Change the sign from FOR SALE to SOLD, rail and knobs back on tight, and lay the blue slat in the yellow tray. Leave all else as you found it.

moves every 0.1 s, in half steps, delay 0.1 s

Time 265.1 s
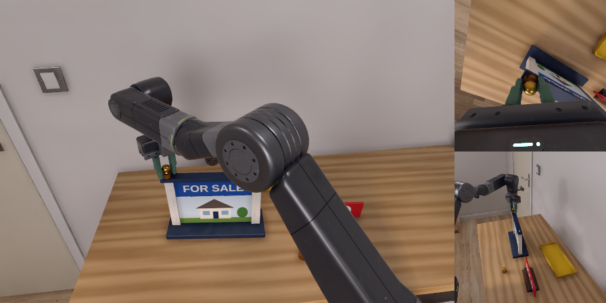C532 R454619408500600500583500556035e510553334

R504498497500584500500
R503500499500608500500
R503498499502612501500
R504498497502612501500
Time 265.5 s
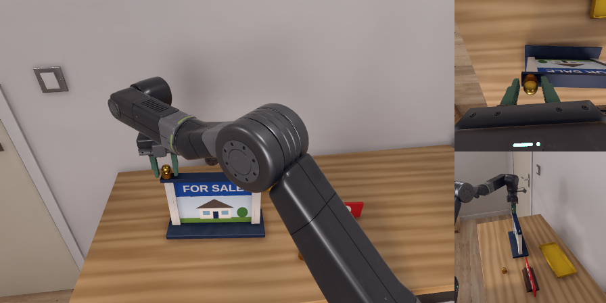C532 R454619408500600500600500499041e510553334

R504498497499612502500
R501498498499612502500
R501498498500610500500
R501496498500610500500
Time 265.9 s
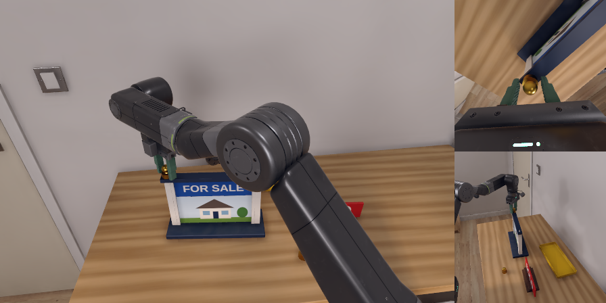C532 R454619407500600500567500426041e511552334

R503498499500612500500
R503498499500612500500
R504498497500612500500
R502498496499612502500
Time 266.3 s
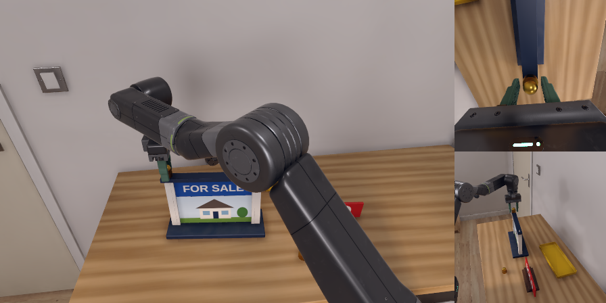C532 R454619408500600500492500400041e510552334

R502498496499612502500
R503498499500610500500
R503496499500610500500
R501498498500612500500
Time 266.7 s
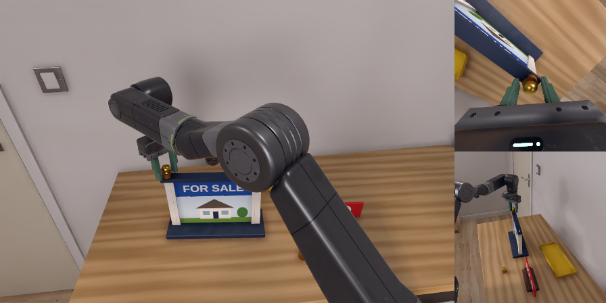C532 R454619407500600500422500438041e510552334

R502498496500612500500
R504498497500612500500
R503498499499612502500
R503498499501610503500
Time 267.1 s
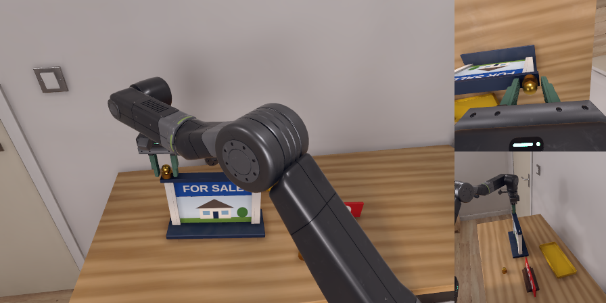C532 R454619407500600500401500516041e510552334

R501498498500610500500
R502496496500612500500
R501498498500612500500
R504498497500612500500
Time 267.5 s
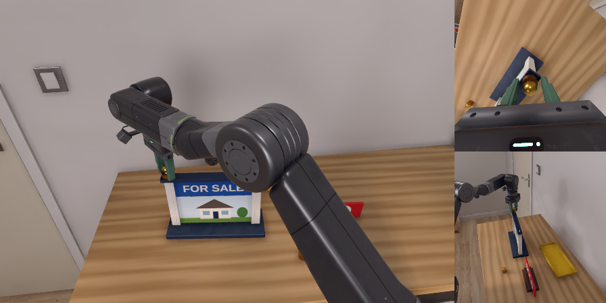C532 R454619407500600500444500583041e510552334

R503498499500612500500
R503498499502610501500
R504498497502604501460
R502498496500572500500
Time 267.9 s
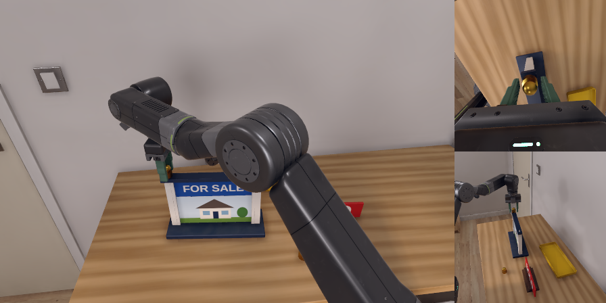C532 R454619407500600500531499595041e510552334

R501496498499528502500
R501498498500466500500
R504498497500416500500
R504498497500392500500
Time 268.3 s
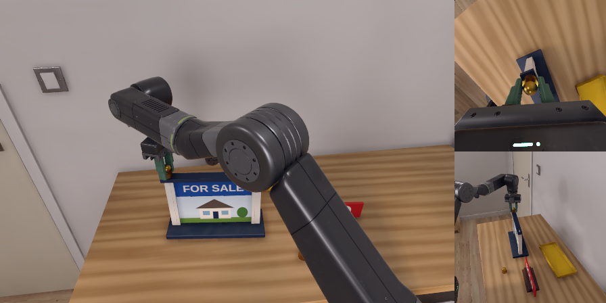C532 R454619407500600500525500597029e510552334

R504498497500388500500
R503498499500388500500
R503498499500390500500
R503498499500390500500
